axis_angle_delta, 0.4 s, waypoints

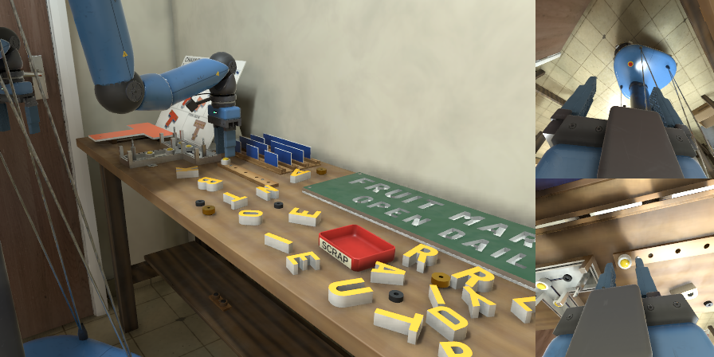R 447 -287 41, 0 0 -100, -50 -87 0, 37. L 229 231 106, 0 0 -100, 10 -100 0, 94. Base. Camera -595 -892 360, 86 40 -32, 41 -91 -1

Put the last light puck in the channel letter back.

right position: 0.0 0.0 -2.2
left position: 0.0 0.0 0.0
base: 0.0 0.0 0.0
